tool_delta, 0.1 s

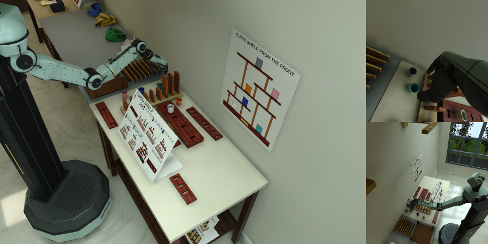R -113 1192 1597, 0 100 -1, 95 1 32, 43, tips 20 13 149, 19 98 150, 8 52 89, -14 48 80. Base. Camera 2111, 3 72 70, 100 -4 0

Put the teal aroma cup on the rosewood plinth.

R500500544499501500499t500500500i500500500m500500500r500500500 B500500500
